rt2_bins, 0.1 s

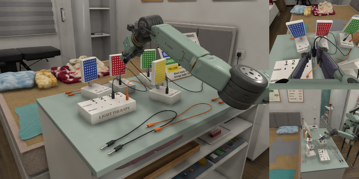R 825 362 1065, 79 -10 -60, -11 -99 1, 12. Base. Camera 51 897 1272, 74 -57 -36, -61 -80 1

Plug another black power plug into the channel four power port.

0 126 136 112 126 124 138 255 128 128 128
